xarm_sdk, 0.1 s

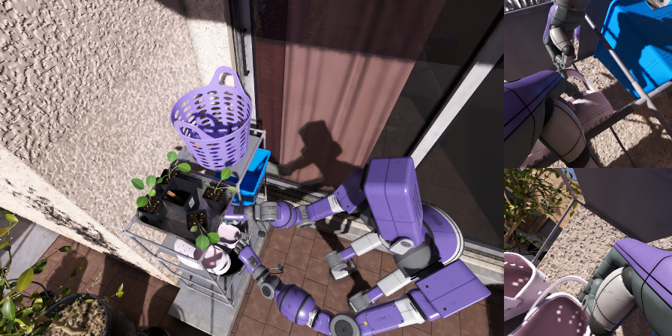R 643 -361 844, 54 -29 -79, 70 -38 61, 0, tips 21 43 81, 18 45 124, 6 43 75, -10 40 66. L 600 -286 719, 25 -81 -54, -17 51 -84, 70, tips 16 25 118, 21 -87 124, 5 -35 78, -9 -33 67. Camera 654 129 1826, -20 -56 -80, -92 40 -5
right.set_servo_cartesian([642.5, -360.5, 844.5, 142.4, -0.1, 61.4])
right.set_gripper_position(0)
right.move_thumb(21.5, 43.2, 80.6)
right.move_index(17.6, 45.5, 123.7)
right.move_middle(6.1, 43.2, 74.8)
right.move_ring(-10.2, 40.1, 65.8)
left.set_servo_cartesian([600.4, -286.2, 718.9, -122.4, -0.7, -162.4])
left.set_gripper_position(623)
left.move_thumb(15.9, 24.6, 117.9)
left.move_index(20.6, -86.6, 124.5)
left.move_middle(4.7, -35.0, 77.6)
left.move_ring(-9.5, -32.5, 67.0)

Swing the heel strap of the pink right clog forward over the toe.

right.set_servo_cartesian([663.0, -376.9, 839.6, 147.8, 0.3, 58.9])
right.move_thumb(21.9, 44.0, 80.4)
right.move_index(15.6, 53.4, 126.6)
right.move_middle(5.9, 43.3, 75.3)
right.move_ring(-9.9, 39.8, 66.5)
left.set_servo_cartesian([598.6, -279.1, 716.2, -125.3, -0.3, -162.4])
left.set_gripper_position(492)
left.move_thumb(15.3, 24.8, 118.5)
left.move_index(21.7, -74.0, 124.8)
left.move_middle(5.3, -35.2, 76.0)
left.move_ring(-9.6, -32.7, 67.2)
